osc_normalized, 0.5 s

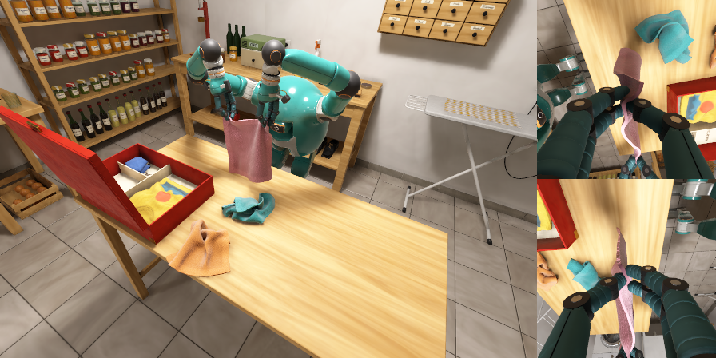R 522 -43 273, -1 26 -97, -100 0 1, 0, tips 0 -8 147, 12 7 147, -12 9 148. L 530 135 297, 1 -6 -100, 97 -23 2, 0, tips 0 5 145, 12 -4 147, -12 -3 147. Base. Camera 1251 550 714, -68 -37 -63, -51 86 5

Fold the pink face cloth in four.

[0.043, -0.019, 0.057, -0.242, -0.006, 0.000, 1.00, 0.000, 0.000, 0.000, 0.000, 0.000, 0.000, 0.000, 0.000, 0.000, 0.022, 0.032, -0.051, 0.066, 0.016, 0.238, 1.00, 0.000, 0.000, 0.000, 0.000, 0.000, 0.000, 0.000, 0.000, 0.000, 0.000, 0.000, 0.000]
